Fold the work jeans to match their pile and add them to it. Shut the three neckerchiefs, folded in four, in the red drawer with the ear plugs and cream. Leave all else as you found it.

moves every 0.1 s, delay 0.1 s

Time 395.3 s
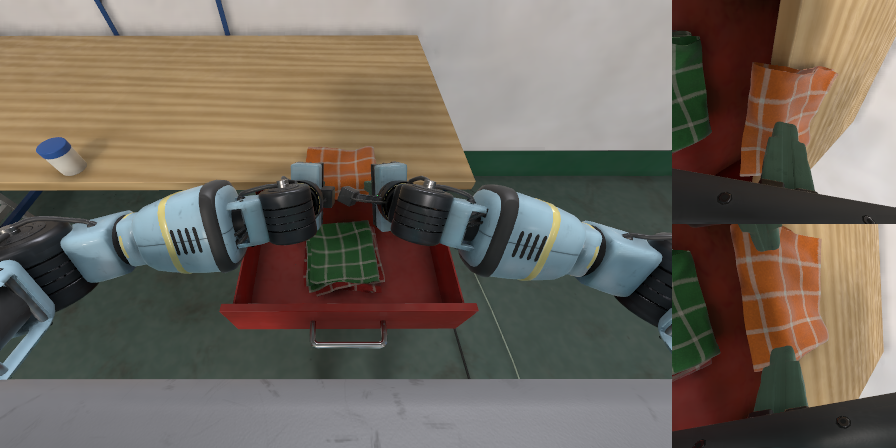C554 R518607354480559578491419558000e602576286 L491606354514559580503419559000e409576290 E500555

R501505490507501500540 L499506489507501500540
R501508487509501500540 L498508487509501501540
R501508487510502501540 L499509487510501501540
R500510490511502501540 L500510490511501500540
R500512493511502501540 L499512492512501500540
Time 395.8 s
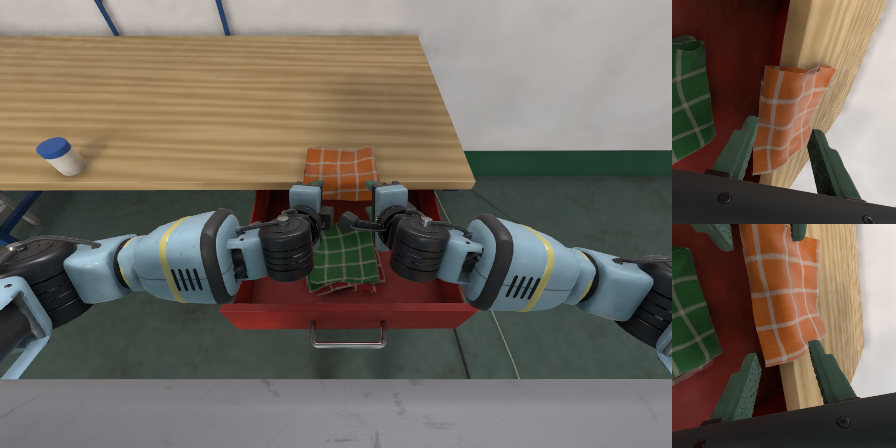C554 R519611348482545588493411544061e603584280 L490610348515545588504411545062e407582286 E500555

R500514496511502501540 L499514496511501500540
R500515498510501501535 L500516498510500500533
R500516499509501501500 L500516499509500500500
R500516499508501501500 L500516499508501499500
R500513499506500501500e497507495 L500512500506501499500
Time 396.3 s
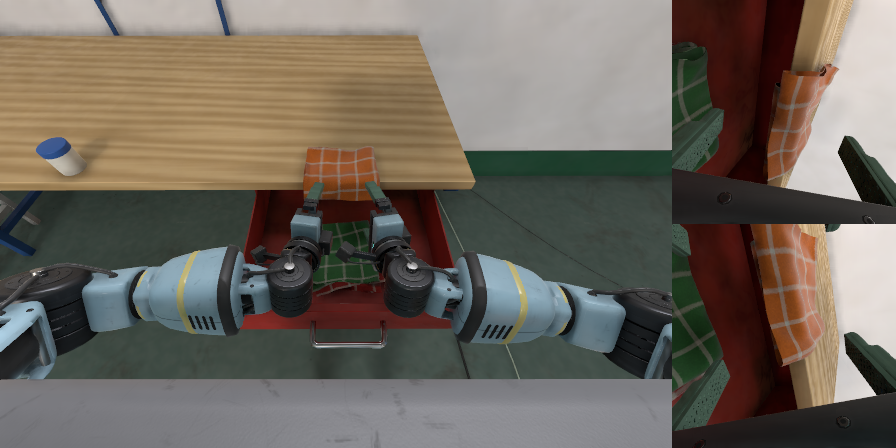C554 R519620346483528595495404527110e601592274 L490619346516528595504404527110e407590280 E500555

R500509500504500501500 L500509500504500500500
hold
R500502500 L501502500
hold
L500500500
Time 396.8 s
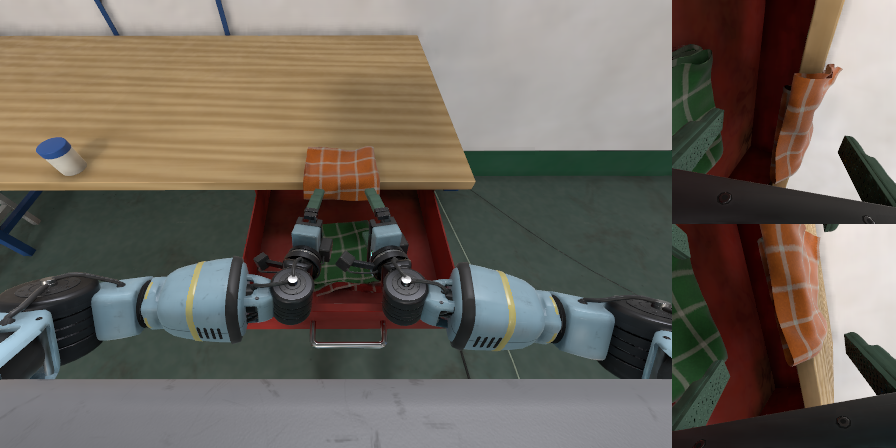C554 R519622346482524595496403524110e600593273 L490621346516524596504403524110e408591279 E500555

hold
R500500503 L500499503
R500499507 L500499507e501495505
R499499511 L500499511
R500499513 L500500513
R500499514 L501499514
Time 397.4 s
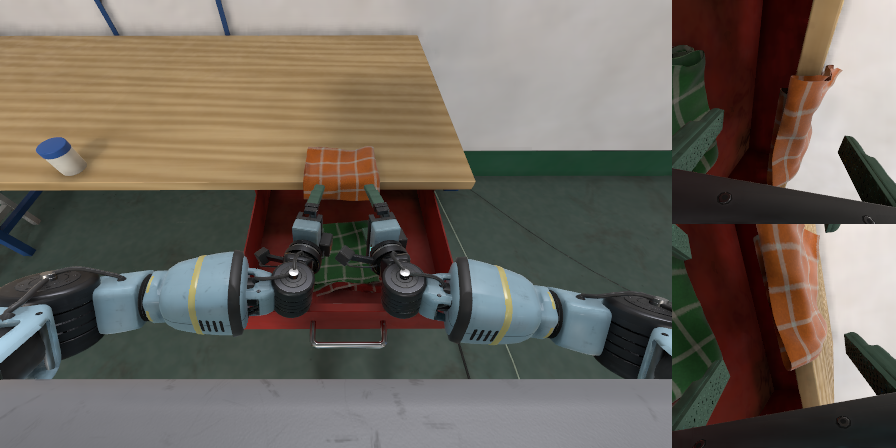C554 R519622351483524595496403524110e599592275 L490621350516524596504403524110e409590281 E500555

R499499513 L501499514
R499499513 L500499513
R500499513 L500500513
R500499513 L501499513
R500499513 L501499513
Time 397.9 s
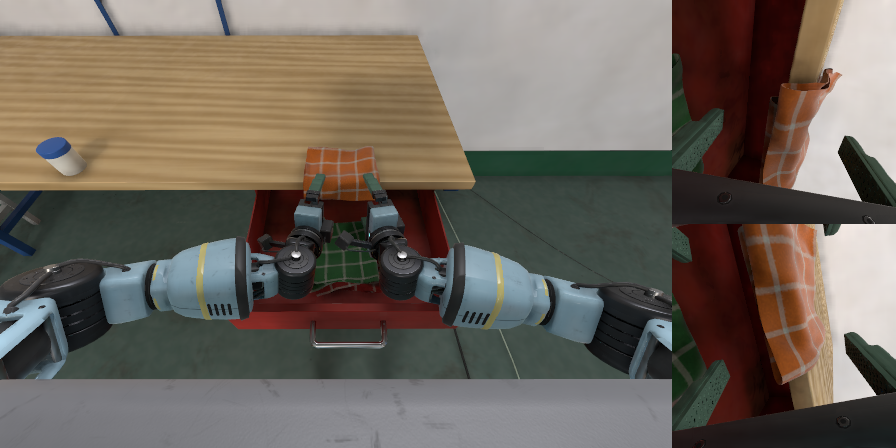C554 R518621358483524595496403524110e597591277 L491620358516524596504403524110e411588283 E500555

R500499513 L500499513
R500500514e496495507 L499499513
R499500513 L499499513
R500500513 L500500513e504494506
R500499513 L500500513
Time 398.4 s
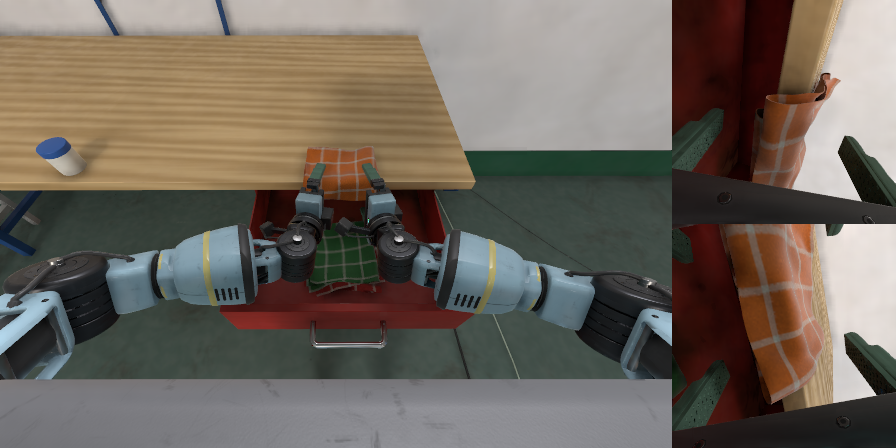C554 R518621365483524595496403524110e595589280 L490620365516524596504403524110e413586285 E500555

R500499513 L500499514
R500499513 L500499513
R500498513 L500498512
R500494508 L500494508
R500490502 L500490502
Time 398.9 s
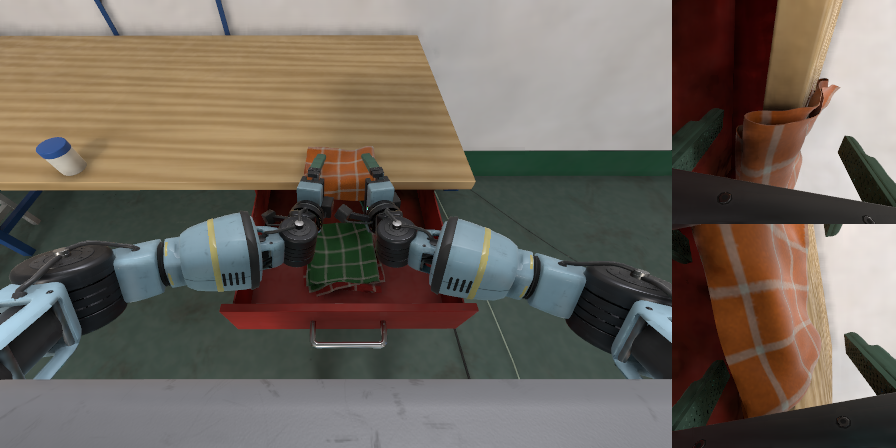C554 R518619372483524595496403524110e592588282 L490619372516524596504403524110e415585287 E500555

R500489496 L500489497
R501490493 L500490493
R501491492 L500491492
R500491492 L500491492
R499491494 L500491494
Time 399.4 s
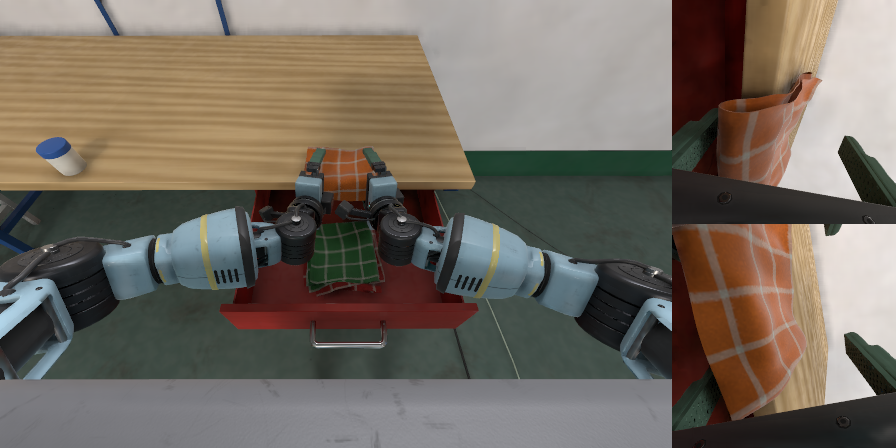C554 R518614368483524595496403524110e595587282 L490613368516524596504403524110e413583287 E500555

R500491496e503494503 L500491496
R500493498 L500493498
R500495500 L500495499
R500498500
hold
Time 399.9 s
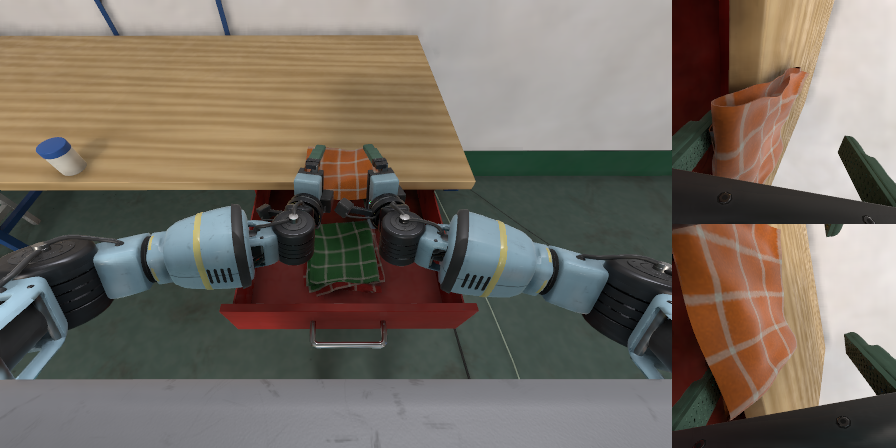C554 R518611368483524595496403524110e596585283 L490610367516524596504403524110e411582288 E500555

hold
R500502498500500500460 L500502499500500500460
R500505497500500500460 L500505498500500500460
R500506497500500500460 L500506497500500500460e500500500
R500506497500500500465 L500506497500500500464
hold
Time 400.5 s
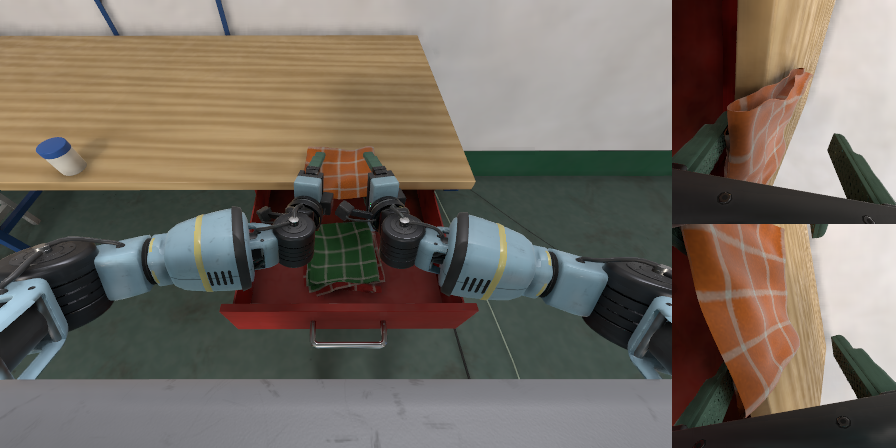C554 R518612366483524595496403524073e596586282 L490612366516524596504403524074e411582287 E500555

hold
L500500500
hold
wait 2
R500505498500500500460 L500505498500500500460
R500510497500500500460 L500510496500500500460
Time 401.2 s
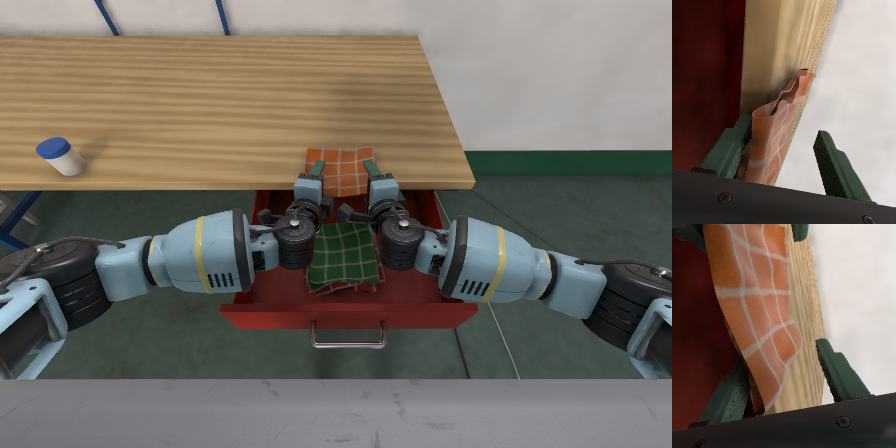C554 R518614366483524595496403524059e596586282 L490613366516524596504403524057e412583287 E500555

R500512496500500500460 L500512495500500500460
R500511496 L500510496500500500460
R500507497 L500506498500500500472
R500502499500500500460
R500500500500500500460 L500503499
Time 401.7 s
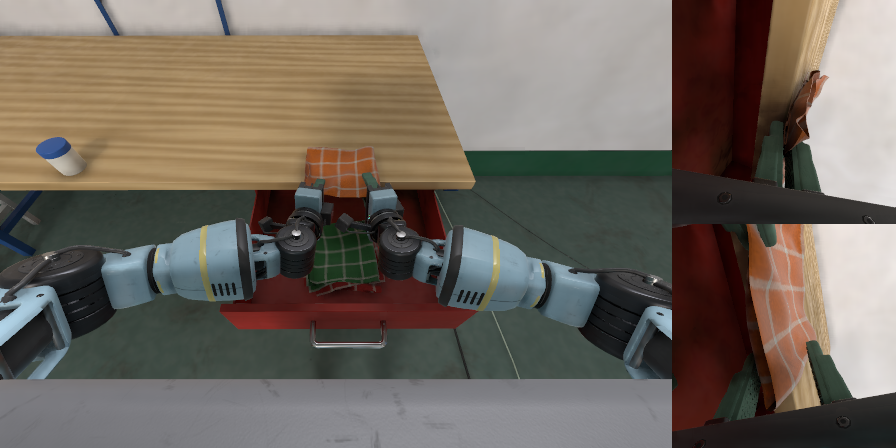C554 R518618364483524596496403524028e596589280 L490616365516523596504403523003e412585286 E500555

R500501501500500500472
hold
R500500500
hold
hold
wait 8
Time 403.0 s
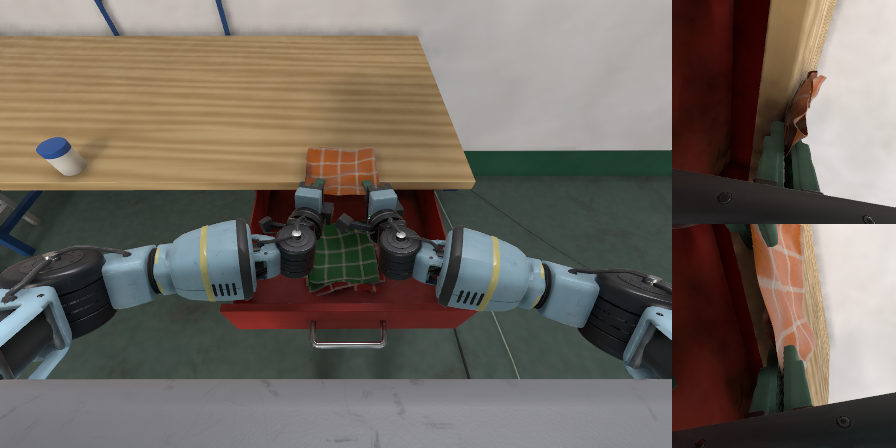C554 R518618364483524596496403523003e596589280 L490616365516523596504403522003e412585286 E500555

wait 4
R500502492495500500500 L500506490493500500500
R500503482490500500500 L500507480489500500500
R501505476487500500500 L500510474485500500500
R501508475485500500500e508493500 L500513473483500500500e493495501
R500513476484500500500e506493501 L501512475483500500500
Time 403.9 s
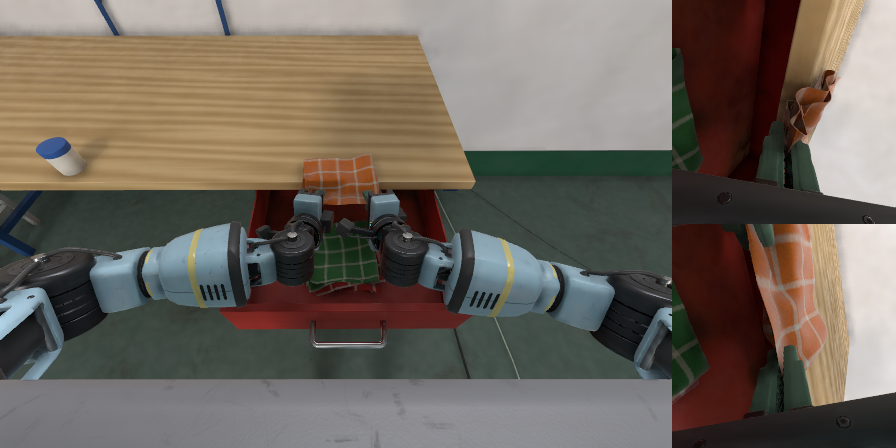C554 R519620355483541590496409541003e599587280 L491619355516540590503409540003e409584285 E500555

R500517478484501500500e503496501 L500517477483499500500
R500522480483501501500 L500522479483498499500
R500525482483501501500 L500524481484499499500
R500525482484501501500 L501525482484499498500
R500525482484501502500 L500525482484498498500
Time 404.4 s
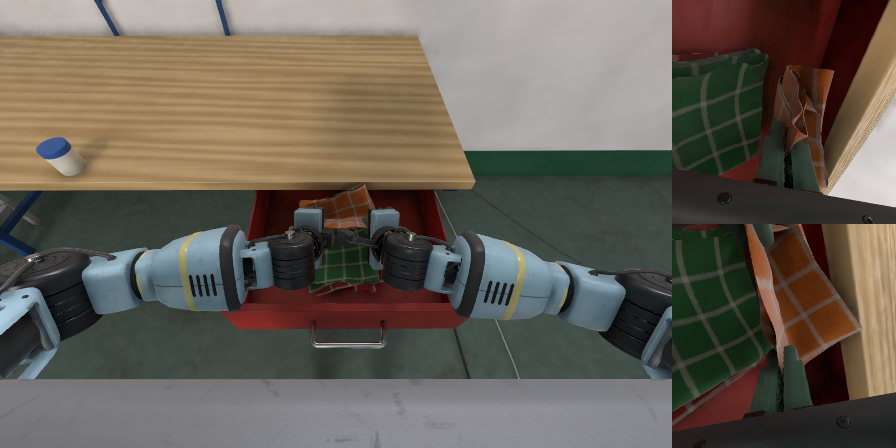C554 R519632344484566574499425566003e600587279 L491631344516566574500425566003e409585284 E500555

R500523482484502502500 L500523482484498498500
R500520483484502502500 L500520483484499498500
R499516485485501501500 L500516484485499498500
R499513486486500501500 L500512486486499499500e501497503
R500508490489501501500 L500508489489499500500
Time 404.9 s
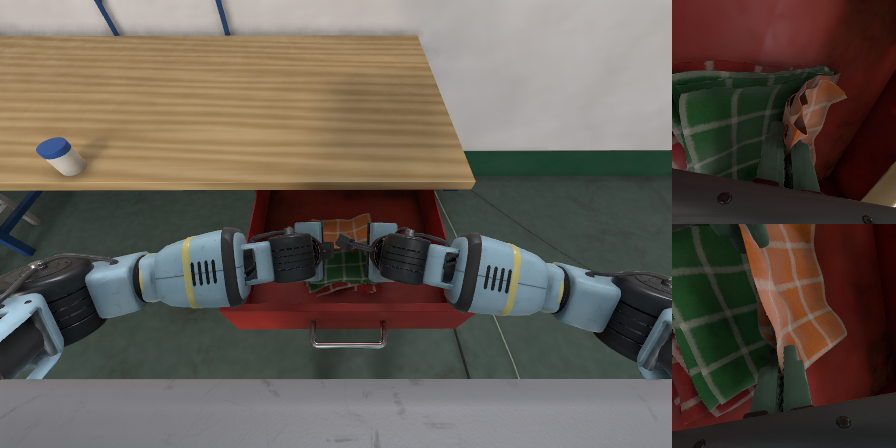C554 R519642335483583552503447585003e599587279 L491641335516583553496447585003e409586284 E500555

R501504493492501500500 L500504493492499500500
R500501496496500500500 L500501497
hold
L500500500
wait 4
R500497495495500500521 L500497495495501500521
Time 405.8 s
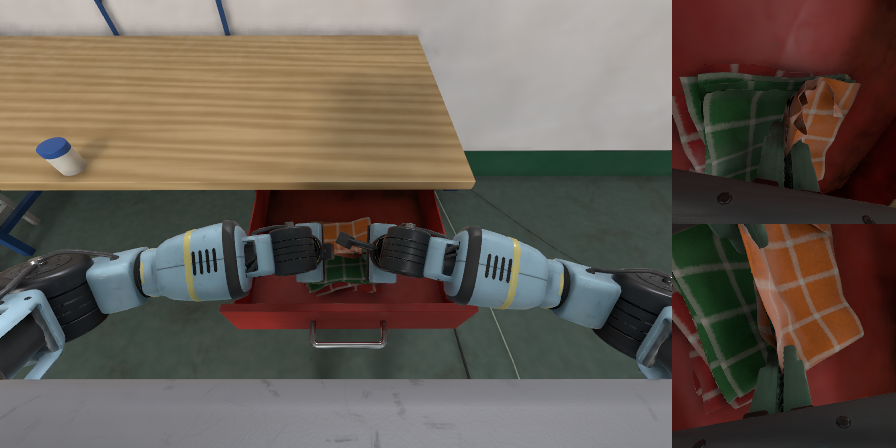C554 R519643333483587547504453588003e599587280 L491642333516587547495453588003e409586284 E500555

R500495490491499500500 L500494490490501500500
R500495489489499500500e501491507 L500495488489501500500
R500498488489499499500e499492506 L500498488489501500500
R500499488489499499500 L500498488488501500500
R500498487489498500500 L500498487488501500500
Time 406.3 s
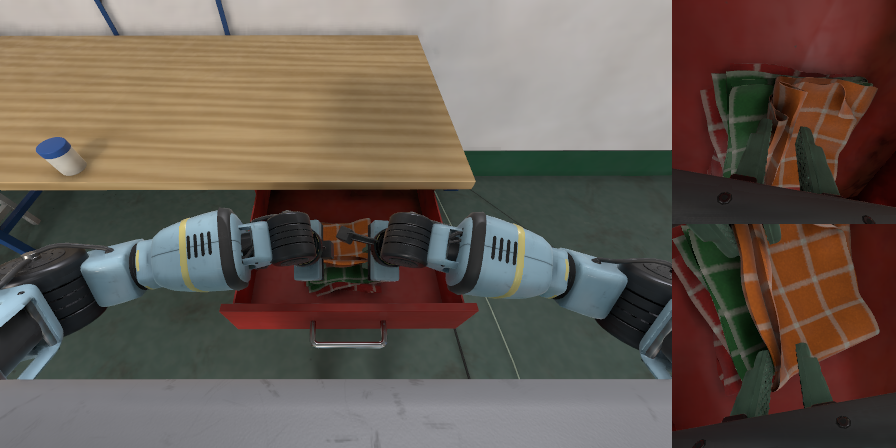C554 R519642327483594531502469595024e599584282 L491640328517594531497469595024e409583286 E500555

R500498487488499500500 L500498486489501500500
R501496487488499500500 L500496487489501500500
R500494489489499500500 L500493489489501500500
R501491492490499500500 L500491492490501500500
R500487495493499500500 L501487496493501500500
